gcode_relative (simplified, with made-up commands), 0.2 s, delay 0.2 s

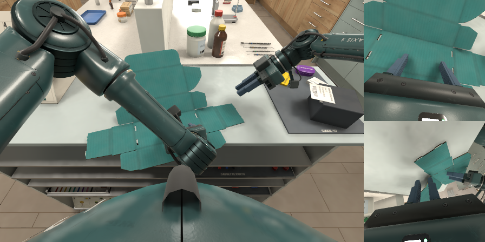R 555 -199 980, -3 69 -72, -99 6 10, 19. L 432 14 918, 76 22 -61, 28 -96 0, 80. Base. Head 0 50. Camera 105 0 1349, 65 0 -76, 0 -100 0

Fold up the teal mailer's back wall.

T1 G91 G1 X4.0 Y3.4 Z0.6 A-1.2 B7.9 C-5.7 S32.3
T2 G91 G1 X6.6 Y-10.6 Z-0.1 A0.0 B-0.2 C-4.0 S80.0
